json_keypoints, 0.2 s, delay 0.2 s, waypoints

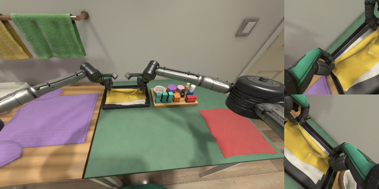R 643 -50 847, -1 1 -100, 98 19 0, 0, tips 17 45 121, 23 59 125, 5 55 124, -10 43 56, -22 42 51. L 661 153 837, -1 1 -100, -99 17 1, 0, tips 19 -50 120, 24 -61 126, 6 -52 123, -10 -43 56, -22 -42 51. Base. Head -5 36. Camera 150 -8 1281, 71 -7 -70, -9 -100 1
{"right": {"points": [643.4, -51.0, 966.7, 632.8, -51.8, 846.7, 652.5, -48.0, 846.6], "thumb": [17.0, 44.6, 121.4], "index": [23.0, 59.1, 125.1], "middle": [5.2, 55.5, 124.0], "ring": [-9.9, 42.6, 56.0], "little": [-21.8, 41.9, 50.7]}, "left": {"points": [662.0, 151.2, 957.5, 650.9, 154.5, 837.6, 670.6, 151.1, 837.4], "thumb": [18.8, -50.0, 119.7], "index": [24.0, -61.1, 125.8], "middle": [5.7, -51.8, 122.9], "ring": [-10.1, -42.6, 55.7], "little": [-21.8, -41.6, 50.7]}, "base": [0.0, 0.0, 0.000], "head": [-0.087, 0.630]}

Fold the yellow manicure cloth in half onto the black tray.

{"right": {"points": [636.5, -50.0, 979.8, 626.6, -52.1, 859.8, 646.2, -48.5, 859.8], "thumb": [18.1, 63.7, 112.0], "index": [20.9, 45.4, 119.7], "middle": [5.1, 44.9, 118.1], "ring": [-10.0, 42.9, 56.0], "little": [-21.0, 41.1, 51.1]}, "left": {"points": [654.4, 150.5, 968.1, 643.1, 153.9, 848.3, 662.8, 150.4, 848.0], "thumb": [18.8, -64.5, 112.2], "index": [20.9, -44.5, 119.5], "middle": [4.9, -44.0, 118.7], "ring": [-10.5, -42.1, 55.8], "little": [-21.0, -40.4, 52.4]}, "head": [-0.085, 0.614]}
